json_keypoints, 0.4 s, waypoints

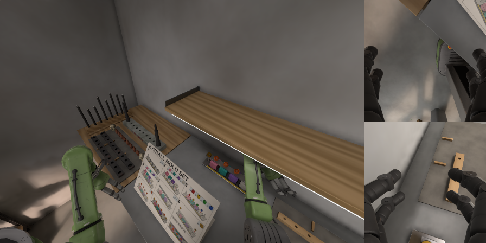R 453 -449 169, -28 -75 -60, -94 35 0, 64, tips 19 -41 147, 18 40 147, -18 40 147, -18 -40 147. L 369 380 137, 0 0 -100, 0 -100 0, 126, tips 18 74 147, 18 -74 147, -18 -74 147, -18 74 147. Base. Camera 120 7 746, 80 6 -59, 7 -100 0
{"right": {"points": [486.3, -359.1, 241.0, 492.4, -463.8, 169.0, 413.4, -434.3, 168.9], "thumb": [18.7, -40.6, 146.8], "index": [18.4, 39.7, 146.8], "middle": [-18.4, 40.1, 146.6], "ring": [-18.4, -40.1, 146.6]}, "left": {"points": [369.1, 379.7, 256.7, 369.1, 306.5, 136.8, 369.0, 452.6, 136.6], "thumb": [18.4, 74.0, 146.6], "index": [18.4, -74.1, 146.5], "middle": [-18.4, -74.1, 146.5], "ring": [-18.4, 74.1, 146.5]}, "base": [0.0, 0.0, 0.000]}

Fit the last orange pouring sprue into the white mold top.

{"right": {"points": [429.3, -432.8, 240.2, 435.5, -538.0, 168.7, 355.7, -508.1, 168.6], "thumb": [18.7, -40.9, 146.8], "index": [18.4, 41.0, 146.8], "middle": [-18.4, 40.7, 146.6], "ring": [-18.4, -40.7, 146.6]}, "left": {"points": [369.4, 379.7, 256.6, 369.4, 306.6, 136.6, 369.3, 452.7, 136.6]}, "base": [0.1, -0.1, 0.000]}
